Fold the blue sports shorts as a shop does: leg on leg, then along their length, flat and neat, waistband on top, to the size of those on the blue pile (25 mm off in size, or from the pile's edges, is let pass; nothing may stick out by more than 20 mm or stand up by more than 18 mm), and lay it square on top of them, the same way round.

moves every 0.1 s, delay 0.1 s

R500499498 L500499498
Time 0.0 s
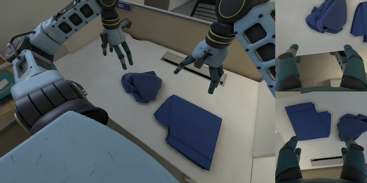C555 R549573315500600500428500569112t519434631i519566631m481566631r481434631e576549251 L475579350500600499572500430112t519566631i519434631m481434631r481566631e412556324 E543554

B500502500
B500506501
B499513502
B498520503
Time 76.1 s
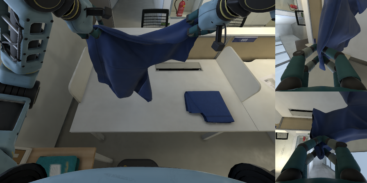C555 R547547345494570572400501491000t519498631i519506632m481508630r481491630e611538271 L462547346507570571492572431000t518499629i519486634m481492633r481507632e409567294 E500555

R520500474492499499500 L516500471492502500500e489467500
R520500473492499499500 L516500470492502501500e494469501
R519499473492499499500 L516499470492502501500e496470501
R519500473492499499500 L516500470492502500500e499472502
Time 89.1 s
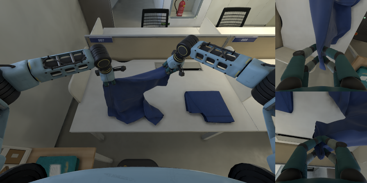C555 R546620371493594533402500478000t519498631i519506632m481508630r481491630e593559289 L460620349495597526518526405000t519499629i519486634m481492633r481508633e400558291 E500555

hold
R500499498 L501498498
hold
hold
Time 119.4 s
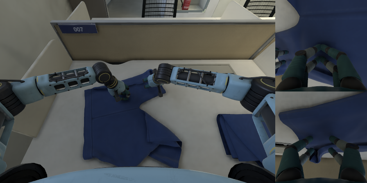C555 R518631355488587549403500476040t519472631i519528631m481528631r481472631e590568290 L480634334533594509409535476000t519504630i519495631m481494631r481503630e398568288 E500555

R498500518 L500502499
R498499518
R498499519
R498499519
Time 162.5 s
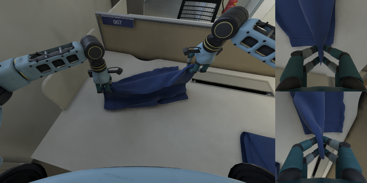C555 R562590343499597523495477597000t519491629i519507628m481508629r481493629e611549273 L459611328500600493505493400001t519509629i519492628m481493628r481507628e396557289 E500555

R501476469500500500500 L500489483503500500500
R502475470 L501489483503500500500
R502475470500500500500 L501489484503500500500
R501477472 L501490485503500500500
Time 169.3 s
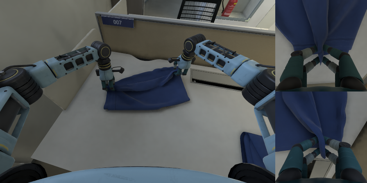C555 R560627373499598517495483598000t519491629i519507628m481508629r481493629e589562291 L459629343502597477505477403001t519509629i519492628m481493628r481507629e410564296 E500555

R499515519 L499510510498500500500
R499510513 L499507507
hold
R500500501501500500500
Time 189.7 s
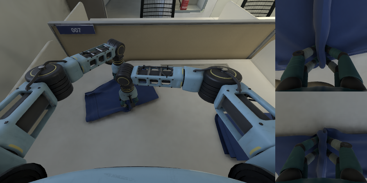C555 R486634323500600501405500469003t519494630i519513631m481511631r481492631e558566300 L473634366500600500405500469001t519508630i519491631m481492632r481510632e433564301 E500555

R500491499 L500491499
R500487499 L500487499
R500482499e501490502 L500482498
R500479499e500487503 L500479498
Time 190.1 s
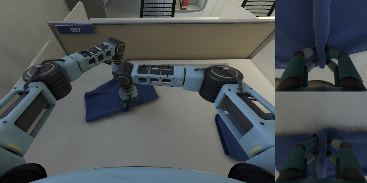C555 R486632323500600500405500469003t519494630i519513631m481511631r481492631e558565299 L473632365500600500405500469001t519508630i519491631m481492632r481510632e432563301 E500555

R501475499 L500475498
R501472499 L500472498
R501469499 L500468498e497484502
R500467499 L500466498e498483502
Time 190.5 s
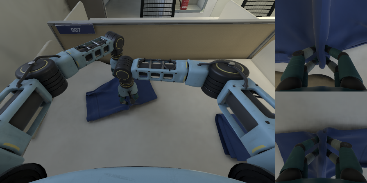C555 R486624323500600501405500469003t519494630i519513631m481511631r481492631e559561300 L473624365500600500405500469001t519508630i519491631m481492632r481510632e430560301 E500555

R500465499 L500464499e499482501
R500463499 L500463499e500482501
R500462499 L500462499
R500464499 L500464498
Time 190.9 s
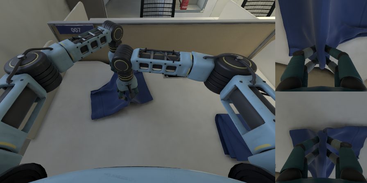C555 R486613323500600501405500469003t519494630i519513631m481511631r481493630e560556301 L472613365500600501405500469001t519508630i519491631m481492632r481510632e428554302 E500555

R500474498 L500474498
L501485498
hold
hold
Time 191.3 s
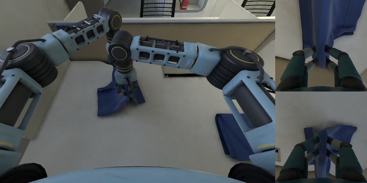C555 R486603323500600501405500469003t519494630i519513631m481511631r481493630e559552301 L472603365500600500405500469001t519508630i519491631m481492632r481510632e428550302 E500555

hold
hold
hold
R501500499
L500499498
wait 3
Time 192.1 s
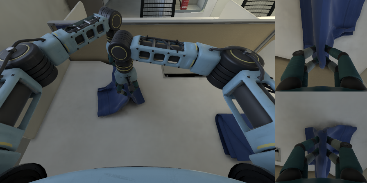C555 R486603323500600500405500469003t519494630i519513631m481511631r481493630e559552301 L472603365500600500405500469001t519508630i519491631m481492632r481510632e428549302 E500555

R501498499e500497500 L500497498e502498500
R501492499e500492500 L500492498e502493500
R501484499e499484500 L500484498e503485500
R500475498e499477500 L500475499e503477500
R500468498e499472500 L501468499e504472501
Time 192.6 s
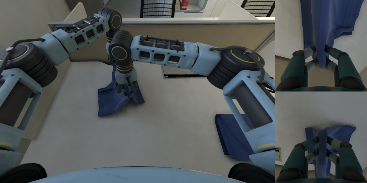C555 R486603323500600500405500469003t519494630i519513631m481511631r481493630e560552301 L472603365500600500405500469001t519508630i519491631m481492632r481510632e428550302 E500555

R500467498e499471500 L501467498e504472501
R501468499e499471500 L501467498e503472500
R501469499e499471500 L500469498e503472500
R500470499e499471500 L500470499e503471500
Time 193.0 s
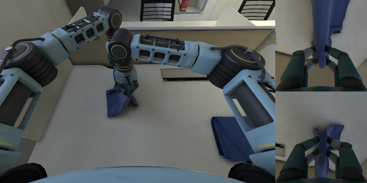C555 R486602322500600500405500469003t519494630i519513631m481511631r481493630e559551301 L473602365500600500405500469001t519508630i519491631m481492632r481510632e428549302 E500555

R500471499e499471500 L500471498e503471500
R500470499e499471500 L500470498e503471500
R501473499e499472500 L500472498e503472500
R501478499e499476500 L500478498e503476501
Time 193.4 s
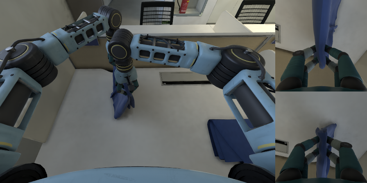C555 R486602322500600500405500469003t519494630i519513631m481511631r481493630e559551301 L472602365500600500405500469001t519508630i519491631m481492632r481510632e428549302 E500555

R501487499e499485500 L501487499e503483500
Le504493500
L500497499
hold
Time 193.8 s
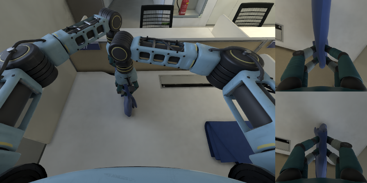C555 R486604323500600501405500469003t519494630i519513631m481511631r481493630e560552301 L473604365500600500405500469001t519508630i519491631m481492632r481510632e428550302 E500555

L500498498
hold
hold
hold
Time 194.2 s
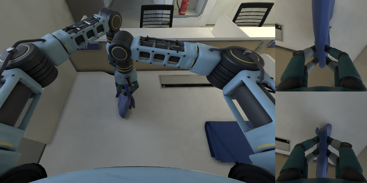C555 R486604323500600500405500469003t519494630i519513631m481511631r481493630e560552301 L472603365500600500405500469001t519508630i519491631m481492632r481510632e428550302 E500555

hold
hold
hold
hold
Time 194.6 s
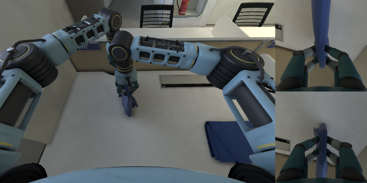C555 R486604323500600500405500469003t519494630i519513631m481511631r481493630e560552301 L472603365500600500405500469001t519508630i519491631m481492632r481510632e428550302 E500555

hold
hold
hold
hold
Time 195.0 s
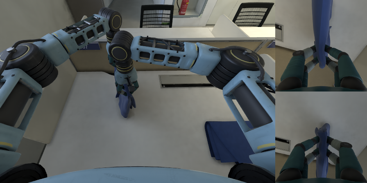C555 R486604323500600500405500469003t519494630i519513631m481511631r481493630e560552301 L473603365500600500405500469001t519508630i519491631m481492632r481510632e428550302 E500555

R501493497 L500492497
R501486496 L500486496
R502481495500499500500 L500481494500499500500
R503481495500498500500 L500480493500498500500
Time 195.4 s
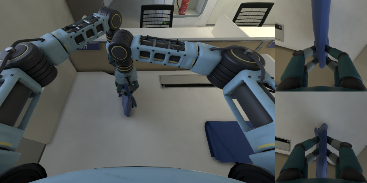C555 R486602322500600500405500469003t519494630i519513631m481511631r481493630e560551301 L472602365500600500405500469001t519508630i519491631m481492632r481510632e428549302 E500555

R506482494500496500500 L500481491500496500500
R508485493499495500500 L500484490500495500500
R511487492499492500500 L501487487500493500500
R514489491500491500500 L501489485500491500500
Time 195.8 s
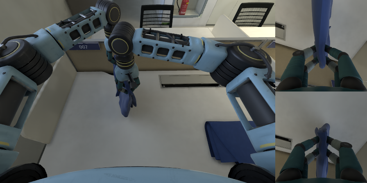C555 R488596321500600500406500466003t519494630i519513631m481511631r481493630e561549301 L472596363500600500406500465001t519508630i519491631m481492632r481510632e425547301 E500555

R517491490500489499500 L501491483500489500500
R519492490500488499500 L501492481499487500500
R520493490500486499500 L502493479499486500500
R521494490500485500500 L502494478499485500500
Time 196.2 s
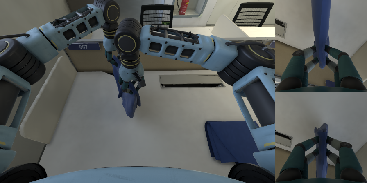C555 R493593318500600500411500455003t519494630i519513631m481511631r481493630e566548300 L473593358500600501411501455001t519508630i519491631m481492632r481510632e421546300 E500555

R522494490499485500500 L502494477499485500500
R522494490499485500500 L503494476499485500500e489496496
R522494490499485499500e522496494 L503493475500485500500
R522494490500484499500e520496494 L503493475500484500500
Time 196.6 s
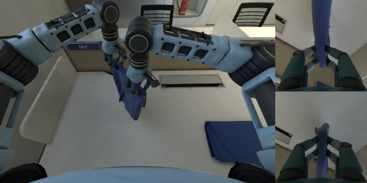C555 R500591315500600500420500441003t519494630i519513631m481511631r481493630e573548299 L473591351500600500420500440001t519508630i519491631m481492632r481510632e416546299 E500555

R522494491500484499500 L504493474499484500500
R521494491500483500500 L504494473499483500500
R521495491499484500500 L505495472499483500500
R521495491499484500500 L505495471499484500500
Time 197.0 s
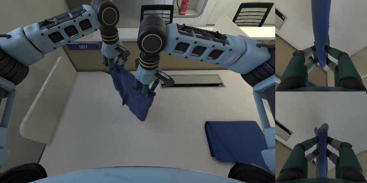C555 R507590312500600501432501427003t519494630i519513631m481511631r481493630e580547297 L474589343500600501432500427001t518508630i519491631m481492632r481510632e412545298 E500555

R521496490499484499500 L506495470499484500500
R520496490500484499500 L507496469500484500500
R520497490500484499500 L507497469500484500500
R519497490500484500500 L508498468500484499500
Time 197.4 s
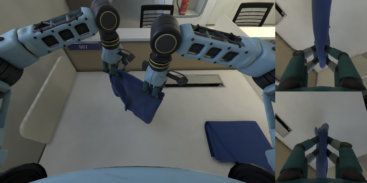C555 R513588309500600500446500416003t519494630i519513631m481511631r481493630e587548294 L476588333500600500447500415001t518508630i519491631m481492632r481510632e409545296 E500555

R518498490500484500500r500538469 L508498469499484499500
R517498490500485500500 L508498469499485499500
R516498491500485499500 L508498470499485500500
R515498491499486499500 L509498470499486500500
